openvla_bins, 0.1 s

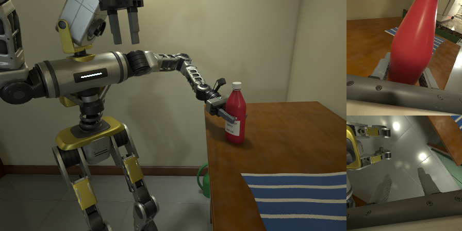R -125 -202 576, 7 92 39, 82 17 -55, 56. L 236 8 797, 52 53 -68, -85 26 -45, 52. Camera 433, -7 -92 -39

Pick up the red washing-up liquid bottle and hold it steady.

128 128 128 128 128 128 130 128 128 128 128 128 128 107
